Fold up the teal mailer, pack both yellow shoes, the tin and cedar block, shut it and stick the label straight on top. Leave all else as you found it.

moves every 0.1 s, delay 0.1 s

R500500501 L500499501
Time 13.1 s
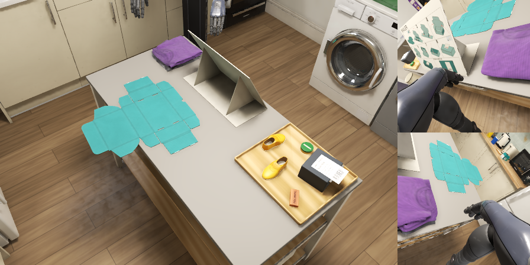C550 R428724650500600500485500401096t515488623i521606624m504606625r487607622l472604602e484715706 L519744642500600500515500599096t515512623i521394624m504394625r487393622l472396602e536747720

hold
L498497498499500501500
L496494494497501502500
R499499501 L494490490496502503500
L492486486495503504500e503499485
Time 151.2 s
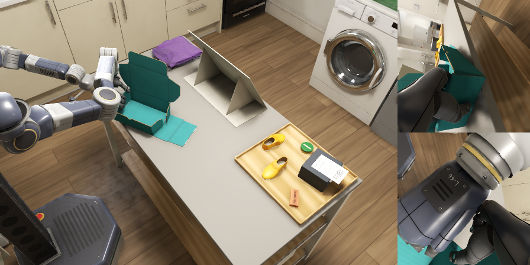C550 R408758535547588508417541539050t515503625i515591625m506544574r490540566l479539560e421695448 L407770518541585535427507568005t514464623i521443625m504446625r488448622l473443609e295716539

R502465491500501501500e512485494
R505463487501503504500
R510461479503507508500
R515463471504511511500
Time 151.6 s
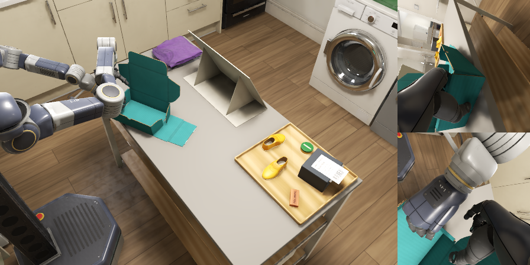C550 R410743531544590508417537542050t515502625i515591625m506544574r490540566l479539560e428691442 L407770518541585535427507569005t514464623i521443625m504446625r487448621l473443609e295716539

R523476464502516514500
R528490458499520515500e522510456
R530497455497523515500e518512454
R529499458496522514500e512512458
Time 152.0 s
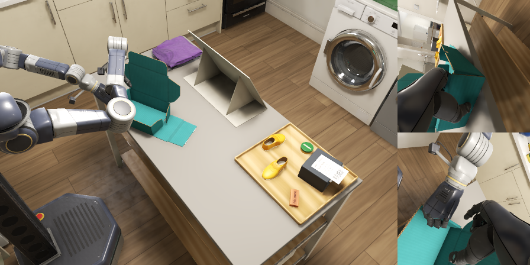C550 R420734514526597501425519563050t515502625i515591625m506544574r490540566l479539560e438695423 L407770518541585535427507569005t514464623i521443625m504446625r487448621l473443609e295716539

R518500473497514509500
hold
R499500499
hold
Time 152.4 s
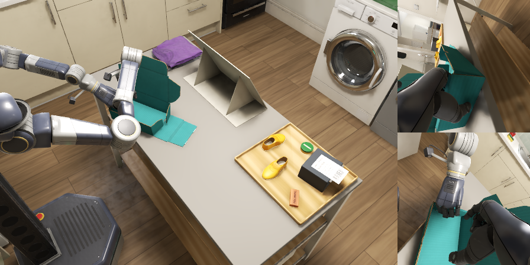C550 R426734505514599494435514575050t515502625i515591625m506544574r490540566l479539560e440697416 L408770518541585535427507569005t514464623i521443625m504446625r487448621l473443609e295716539

hold
hold
R507502485501510508500
R514505471501520516500
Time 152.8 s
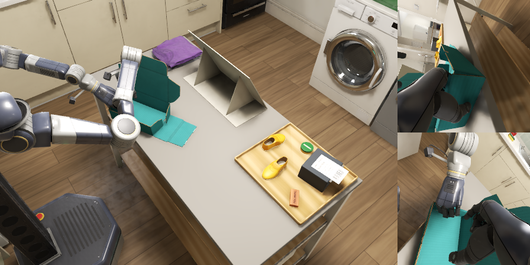C550 R426734505513599494436513576050t515502625i515591625m506544574r490540566l479539560e440699413 L407770518541585535427507569005t514464623i520443625m504446625r487448621l473443609e295716539

R517506464501524519500
R516507463501524519500e493524457
R516507464500524519500
R516507465500524519500
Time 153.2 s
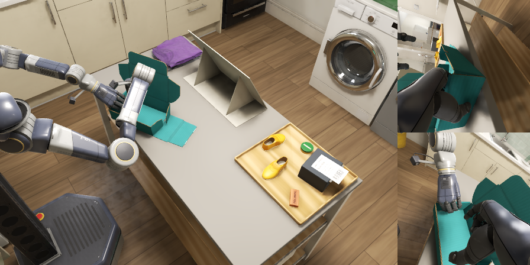C550 R433738490483598496465498594050t515502625i515591625m506544574r490540566l479539560e437710394 L408770518541585535427507569005t514464623i520443625m504446625r487448621l473443609e295716539

R516507465501524519500
R515507466501524518500
R512506475501521518500 L499500499500502500500
R510506484502519517500e481515484 L500499500500504500500
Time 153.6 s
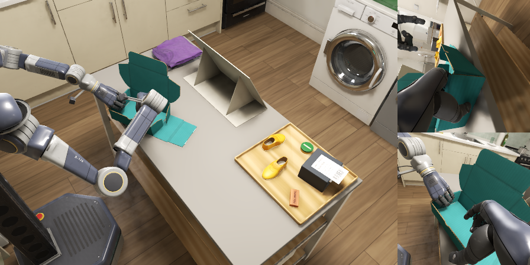C550 R439740476457590508503492600050t515502625i515591625m506544574r490540566l479539560e427721379 L408770518541585534428507569005t514464623i520443625m504446625r487448621l473443609e295716540

R508506489503518517500e481515487 L500499501500505499500t497486495i500508497m501508496
R508506490504518517500e479516489 L500500502500505500500
R508506489504519517500 L500500501500505500500
R508506488503519516500 L500499500500504500500
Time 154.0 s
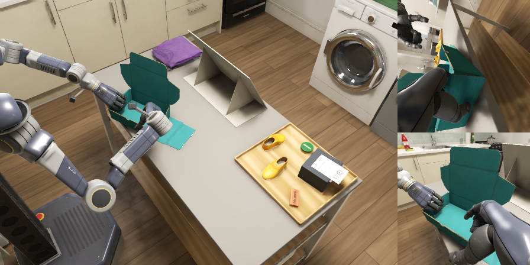C550 R442742472439575527533492594050t515502625i515591625m506544574r490540566l479539560e417728374 L408770519543585531433507574005t514464623i521443625m505446625r487448621l473443609e298708545

R507506489503518516500 L500499500500504500500
R506506489504518516500 L500499500500505500500
R506506489504519517500 L500499501500505500500e511479511
R506506489504519517500 L500499501500505500500e510482509
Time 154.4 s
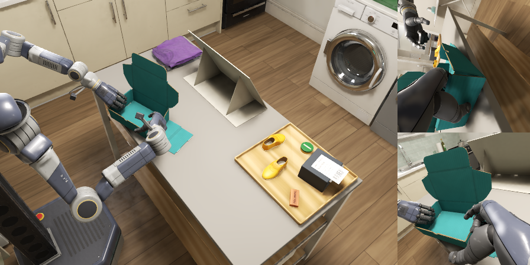C550 R445745468434556549559499581050t515502625i515591625m506544574r490540566l479539560e405735372 L408770519545585528438507578005t514464623i521443625m505446625r487448621l473443609e302701549

R506506489504518516500 L500500501500505500500e507489505
R505506490504517516500 L500500500500505499500e504496502
R504509495506513514500 L500500501500506500500
R504513500509509510500 L501499502500508500500e499509496
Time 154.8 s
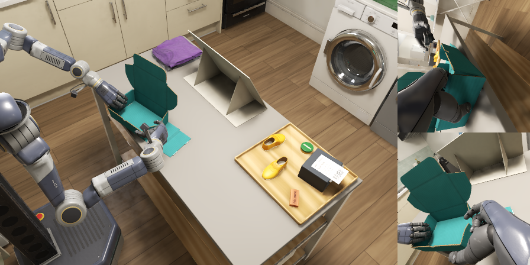C550 R448747464438536570577512563050t515502625i515591625m506544574r490540566l479539560e392741374 L409770519547584525444507583005t514464623i521443625m505446625r487448621l473443609e303699550

R504516504512505507500 L502499502500510500500
R503518506514502506500 L501499502500511500500
R503518507514501505500 L501499502500511500500i500506498
R503517507513502504500 L501499502500510500500
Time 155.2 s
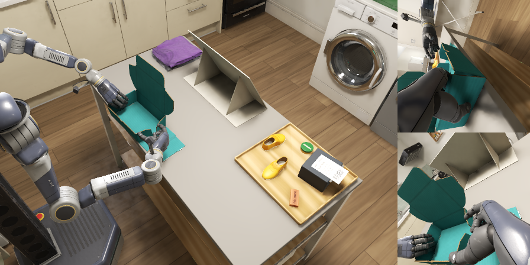C550 R450753467440515578580510560050t515502625i515591625m506544574r490540566l479539560e390743379 L410770520550585518457507590005t514464623i521443625m505446625r487448621l473443609e303704547

R502510504508502503500 L501499501500507500500
R500503501503501501500 L500499500
hold
hold
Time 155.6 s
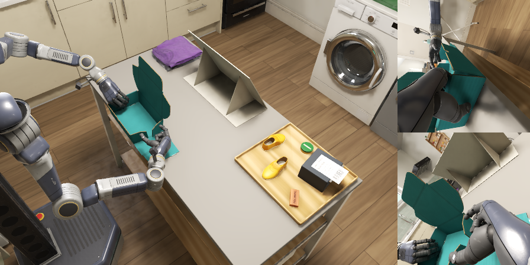C550 R451757469441505580581506559050t515502625i515591625m506544574r490540566l479539560e390743381 L410770521551585513465507593005t514464623i521443625m505446625r487448621l473443609e304706547

hold
hold
R499500500
L499499500
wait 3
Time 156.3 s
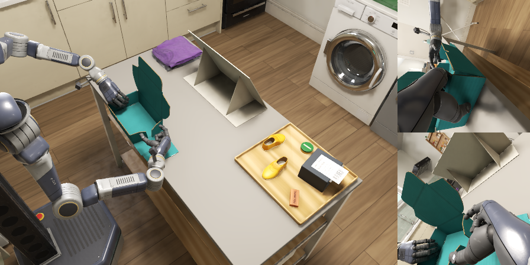C550 R451757469441505580581506559050t515502625i515591625m506544574r490540566l479539560e390743381 L410770521551585514464507593005t514464623i521443625m505446625r487448621l473443609e304706547

R494499505
R489499511500501500500
R486500514
R486500513500501500500e490503503
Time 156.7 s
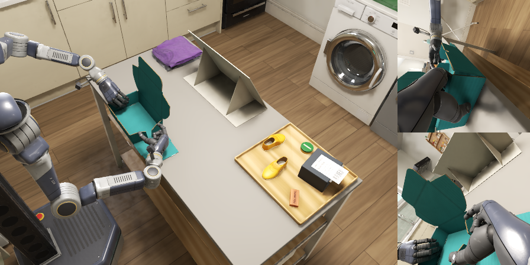C550 R448757473442505581581506558050t515502625i515591625m506544574r490540566l479539560e387744383 L410770521551585514464507593005t514464623i521443625m505446625r487448621l473443609e304706547

R487500513500501500500e490503503
R489500512500502500500e490503505
R492503507e495502503
R496507502
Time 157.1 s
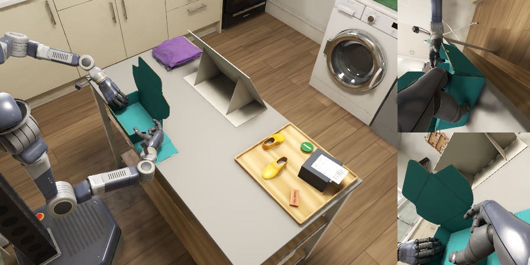C550 R443758478443505582582507557050t515502625i515591625m506544574r490540566l479539560e383745384 L410770521551585514464507593005t514464623i521443625m505446625r487448621l473443609e304706547

R498510500
R499510500
R499512500 Lt498485495m500509495r501501500
R499514500i497501500
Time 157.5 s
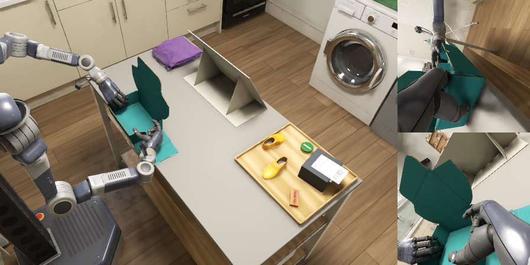C550 R443760478443505582582505557050t518502625i519589626m506544574r490540566l479539560e383745384 L410770521552585514464507593005t514464623i521443625m504446625r487448621l473443609e304706547

R499513500i496503499
Rt493500499
Rt491500499i493505499 L500500500
Rt490499499i492506499
Rt488498499i491507498
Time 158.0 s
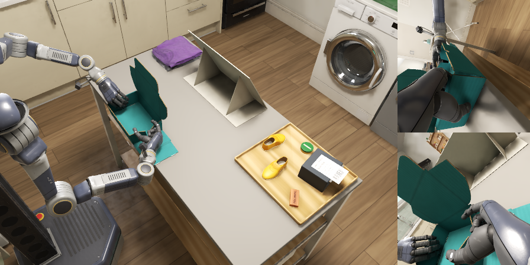C550 R442761478443505582582504557048t522503624i521589627m506544574r490540566l479539560e384745384 L410770521551585514464507593005t514464624i521443625m504446625r488447622l473443609e304706547

Rt488498499i491506498 L500499500500499500500t499489496i500505498m501507496
Rt487498499i490507497 L499497499501494501500t500496499i500502500m500502499r500501500e499488506
Rt487498499 L498495498503489501500t500501500i500499500m500499500r500499500l500499500
Rt486498499i490508497 L498493498503486501500t500502500i500498500m500498500r500498500l500497500
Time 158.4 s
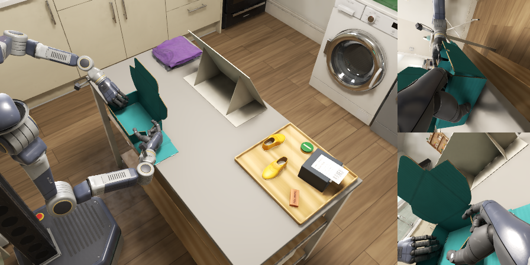C550 R443760478443505582582504557048t520503624i519589626m506544574r490540566l479539560e384745384 L410769521549585520457504590007t513465624i521442626m504444626r488446623l473443609e304701549

Rt485498498i489508497 L498492498502485502500t500503500i500497500m500498500r500497500l500496500
Ri489508497 L499491499502487501500t500504500i500496500m500498499r500497500l500495500e515463511
Rt485498498i488508497 L500491498501489501500t500502500r501499499l500497500e502489503
Rt485497499i488508497 L501491498500488501500m500500498e489520494
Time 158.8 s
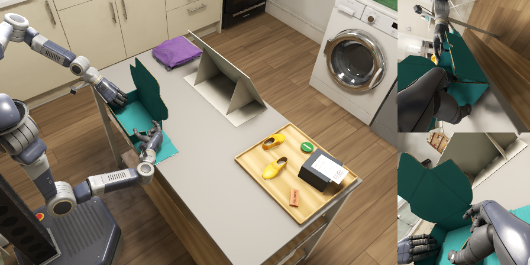C550 R443760478443505582582504556048t518504624i516589626m506544574r490540566l479539560e384745384 L409766520543585531440501580015t513468624i521438626m504440626r488440623l473438609e308690553

Rt485497499 L502491500501486500500r501502498e483536488
R499514502t484497498i488508496 L502492503502488500500r500503498e487532488
L502496504501493500500m500502499r500505497e494515494
Rm500499500 Lr500507497e497503499
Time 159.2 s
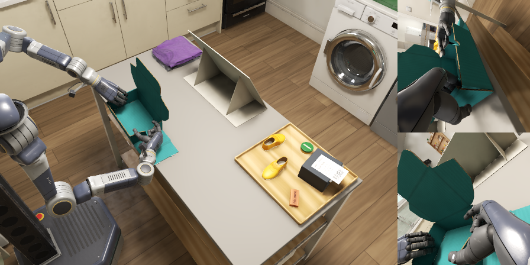C550 R443759477444505582583503556049t516502625i514590625m506544574r490540566l479539560e384745384 L409763519537585538429500570015t513468624i521438626m504439625r488437623l473435609e304701549

Ri490509497 Lm500503499r500507497l500503500
Rt485498498 L500500504r500508497
Lt502497501i500506500m500499500r499503499l500501500
Rt484498497i490509496 L499500505r500502499
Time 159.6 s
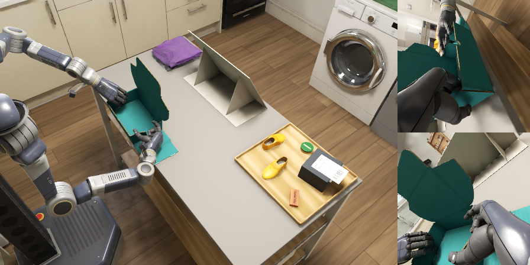C550 R443759477443505582582503556050t516502624i514591626m506543575r490540566l479539560e384745384 L409763519537585538429500570014t514468624i521438626m504440625r488438622l473436610e304701549

Lt501496501i500506500
Rm500500499 Lt500495500i500506500r500503499
Lt500494499i499502499r500503499
Ri491510497 Lt500496500
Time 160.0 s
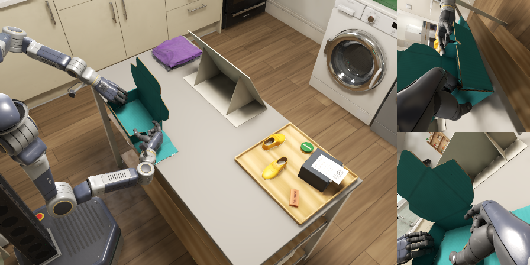C550 R443759477443505582582504556049t515503624i514590625m506543574r490540566l479539560e384745384 L409763519537585538429500570008t515464625i522443627m504438625r487436623l473434610e304701549

Lt501490497i499508497m500502499r500504498
Ri491510496 Lt502482492i499514495m501505498r500506498
Rm500501500 Lt503475488i499517493m501507497l500503499
Rt486498498i492509496 L500502503500500500500t504472486i499519492m501508497r501507498l500504499
L500506503500501500500
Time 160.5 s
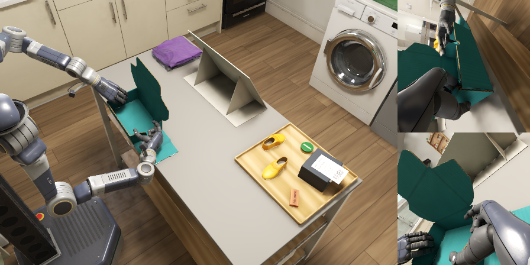C550 R443759477443505582582504556049t515503624i514591625m506544573r490540566l479539560e384745384 L409763520537585538429500570005t514461624i521444626m504439624r487436622l473434609e304701549

Rm500500501 L500509503t504472487l499503500
L500510502500501500500m500506498
Rt486498498 L500510502500502500500t503471486r500506498l499502500
Rt487498498 L500510501
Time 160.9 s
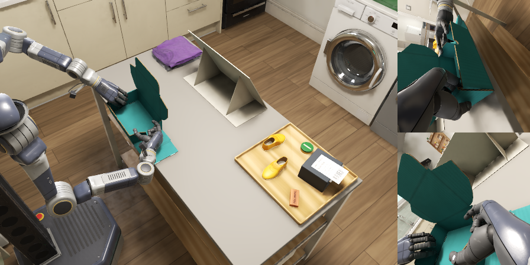C550 R442759478443506582582504557049t515503624i514591625m506544574r490540566l479539560e384745384 L409766520538585538430500571004t516462624i527445626m505441624r488438622l473436609e304701549

L500509501500501501500l501503499
Ri492510497m501500501 L501509500499501503500i493518492l500502500
Rt487498498 L502508500499501505500
Rt487498498m500499501 L502510501499500506500
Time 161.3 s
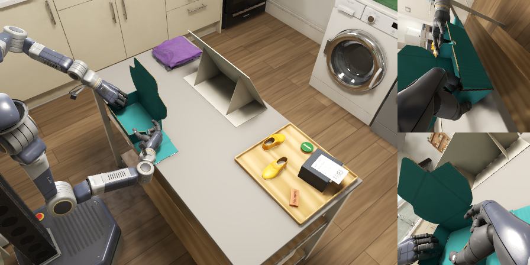C550 R442759478443506582582504557049t515504624i515592625m506544574r490540566l479539560e384745384 L409768520537586536431499572004t516463624i528446625m505442624r488440621l473438609e306699550

L501513501499500506500t504469486i491518492m500503499l500501500
L501515501499500506500t503469485i491514493m500504498
Rt487498498i492507496 L502516502500500506500
Rt488497498 L504517504500500506500i499517493l500501500
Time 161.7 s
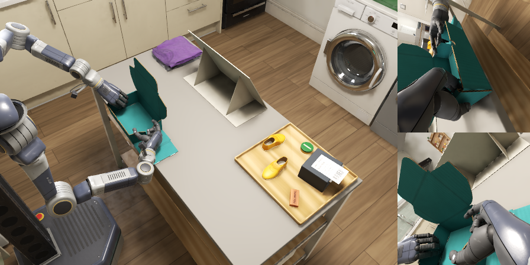C550 R442759478443506582582504557049t516505624i515593625m506543575r490540566l479539560e385745384 L408769520532588535431496572004t510463624i519446625m504443624r488441621l473439609e310697551

Ri492506497 L505518504499500506500
L505520504499500506500
Rt488497498 L504518504499500505500
Rm500500499
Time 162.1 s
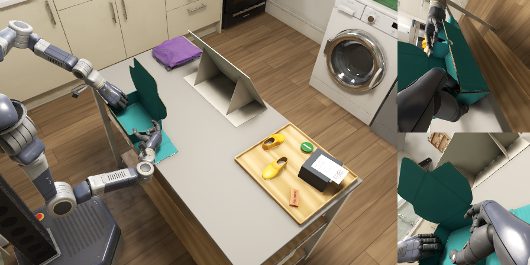C550 R442759478442506582582504557047t516506624i515592625m506543575r490540566l479539560e385745384 L408771520527590534431493572004t509463624i516446625m504444622r488442621l473440609e313696551

Ri492506497
Rt488496499
hold
Ri492507498 L503513503t505483495i502509497m500501500r500501500
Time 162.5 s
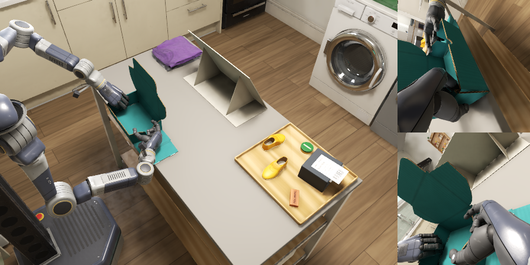C550 R442760478443506582582504557046t517506624i515591625m506543574r490540566l479539560e385745384 L409771520526590534431493572004t509464624i516446625m504444622r488442621l473440609e313696551

Rt489496499 L503510503500501502500t499500500i500501500m500501500r500501500
Rt489495498 L504508503499501501500t500501500i500499500m500498500r500498500l500498500
L504503502499501500500t500502500i499497500m500497500r500497500l500497500
Rt489496498i492508497m500501501 L502498501499501499500t501502499i499495500m500495500r500495500l500495500
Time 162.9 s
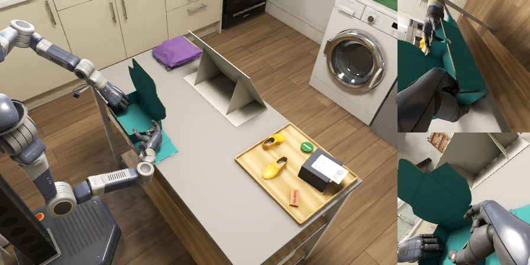C550 R442760478443506582582504557048t518504624i515590626m506543573r490540566l479539560e384745384 L409772520526591533431493572007t508467624i517446625m504443622r488441621l473439609e314695551

Ri491509497 L502496500t502507500i499490500m500492501r500492500l500492500
Rt489497499m500501502 L502494499497502499500t505509500i501488500m500492502
Rt490498499 L503493500493504499500t505506501i503492500m500495502r500496501
Ri491509496 L503492502489505499500t504502500l499498500
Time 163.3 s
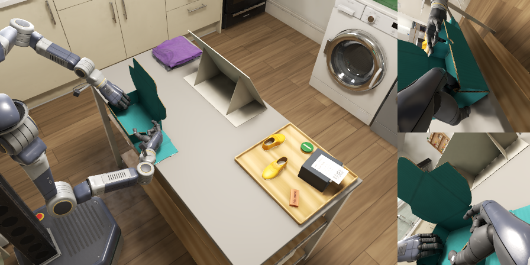C550 R442760478443506582582504557049t518503623i515590626m506543574r490540566l479539560e384745384 L409770519528591529433497574025t512473624i516434625m504434624r488433621l473431609e313692552

Ri491509496 L503490503485505499500r500499501
Rt491499499 L502488504482506498500i503501500
Ri491511496m500501502 L501487504479507498500
L501488505477506497500t501500500
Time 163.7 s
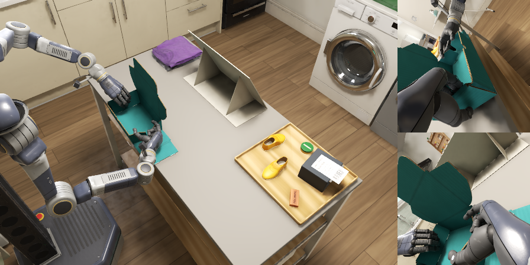C550 R442760478443506582582504557047t518504623i515590625m506543574r490540566l479539560e384745384 L410765520532595505440517578027t514474624i520432625m504432625r488432622l472430609e307703549

Rt491498499 L502490506477505496500i501501500
L502492506478504495500e504523487
Rt492498499m500500501 L501494506478504494500e508519488
Ri491511496 L501496506478503494500i500502499e511518488
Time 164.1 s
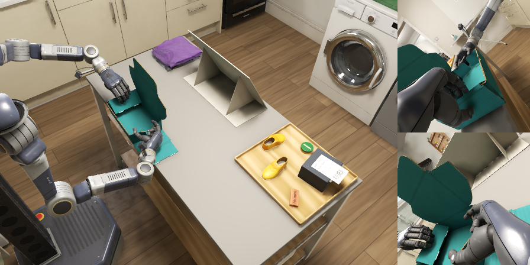C550 R442760478443506582582503557047t518505623i515590625m506544575r490540566l479539560e384745384 L410760521538587470448547571028t515475624i522432626m504433625r488432622l472430609e307714543

L502497506478503494500e516516489
Rt492497500 L502497505483502496500t500498500
Ri490511497 L502499502492501498500r500503500l500503500
Rt492498500 Lt500494499i499502500r500505500l500506500
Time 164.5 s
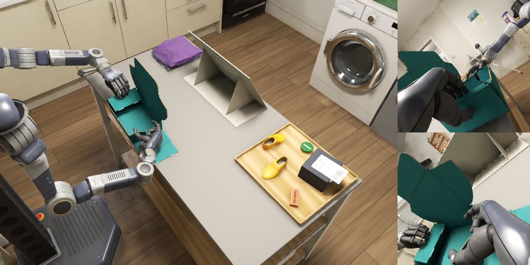C550 R442760478443506582582503557048t519504623i515591625m506544575r490540566l479539560e384745384 L410757522544572447455569557027t516475624i522434625m504433625r488432622l472430609e312718539

Rt493499499 Lt500492499m500501500l500505500
Lr500503500
L501500502498500499500i500503500m500502500r500502499l500502500
Ri490507496 L498498506495500497500r500503499
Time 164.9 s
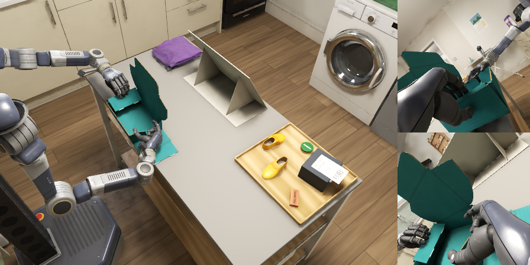C550 R442760478443506582582503557049t519505623i515593626m506544575r490540566l479539560e384745384 L410757522544572446456570557025t515473624i521434625m504433625r487435622l472435609e312719539

Rt492498500 L497496508493500496500t500493498i500504499m500503499l500502500
Rt491499500 L496496508493500495500i500504499l500502500e503509492
Ri490508496m500500499 L497496506494500495500t500495499m500502500e503510491
L498497504495500496500t500496499e503507493
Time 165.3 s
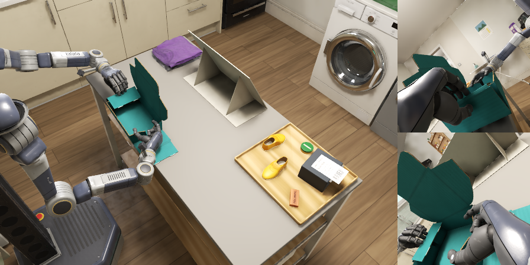C550 R442760478443506582582503557048t519505624i515591626m506544575r490540566l479539560e384745384 L408755525549563440461578549017t515468623i521438624m504436624r487438621l472438609e313722536

L499497503497500498500e502504496
Rt491499499 L500498503t500497500m500501500l500501500e501503497
L500498503m500501500e500502499
Lt500498500i500501500m500501500l500501500
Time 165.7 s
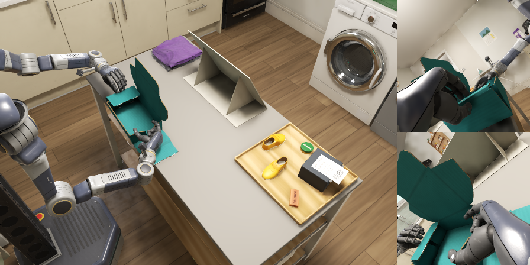C550 R442760478444505582583503556047t519505624i515591625m506544574r490540566l479539560e384745384 L407753526551559437463581547013t515466623i521439624m504437625r487438621l473439609e314723535

Rt491498500 Lt500498499m500502500l500502500
Rm500500501 Lt500497499i500502500
R501501500500500500500
Ri490510496 Lt500498500
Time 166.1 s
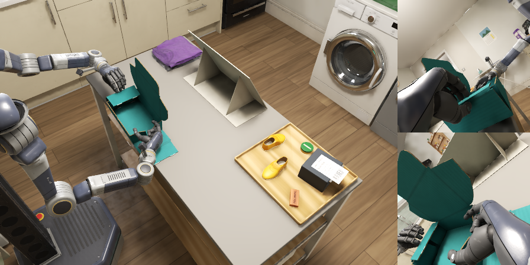C550 R443759478444506582583502556049t517504624i513593625m506544575r490540566l479539560e383745385 L407753526551559437463580547009t515464623i521441624m504439625r487438621l473441609e314723535

Rt492498499 Lm500501500l500501500
Ri494505497 Lt500499500i500501500
Rt495499500i494504498 Ll500501500
Rt496499500i495503498m500499500 Lt500498500m500501500
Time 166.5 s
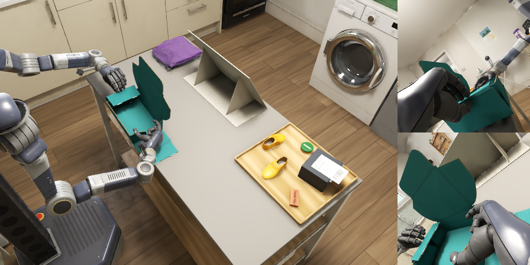C550 R443758478443506582582501557051t513503624i511595624m506544575r490540566l479539560e383745385 L407753527551559437463580547007t516463623i521441624m504440625r487438621l473442609e313723535

R501511500498500503500t497499500i496503499 Li500501500l500501500
R501518501498500505500i496502499m500499499 L501501499499500500500
R501520501498500505500t497500500i497503499 Li500502500m500501500l500501500
R501518501497500504500 L502501499t500498500l500501500
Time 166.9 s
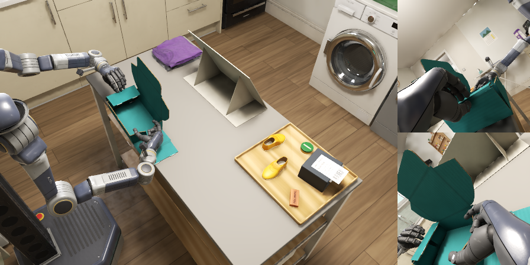C550 R443760478443505582582503557048t518503624i516590626m506543574r490540566l479539560e385745384 L407753526551559437463581546006t515462623i521442625m504441625r487438621l473443609e314723535

Rt493499499m500501500 Lm500501500l500501500
Ri492508498m500501501 L502501500t501497499i500502500m500502500l500501500
Rt491497499i492509498 Lt501496499l500502500
R500514502498500504500i491510497 Li500503499
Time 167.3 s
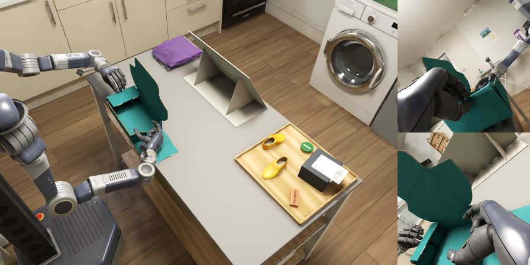C550 R443760478443505582582503557047t520504624i518588626m506543574r490540566l479539560e385745384 L407753526551559437463581546004t515461623i521443625m504442625r487438621l473444609e314723535

hold
Rt490497499i490510496 L502501499m500501499
Ri490511496 L502502499m500501500
Rt489497499i489512496 L502504499t500498499i500501500r500501500
